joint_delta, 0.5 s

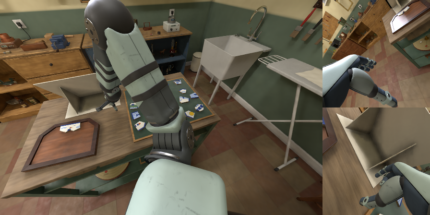R joints 150 15 -19 123 9 15 8, 461 -404 75, 3 -3 -100, 83 -56 4, 39, tips 12 4 105, 12 75 105, 6 36 62, -8 34 55. L joints 169 71 47 99 80 -29 -88, 424 377 274, 1 0 -100, -87 50 -1, 81, tips 13 10 103, 18 -89 104, 3 -90 105, -11 -90 102. Torso joints 678. Base. Head -75 50. Camera 72 -73 568, 17 -62 -77, -96 -26 0

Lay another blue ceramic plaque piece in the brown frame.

R565622132470145424099501t500500500i500501500m500500500r500500500 L499499500501499501501500
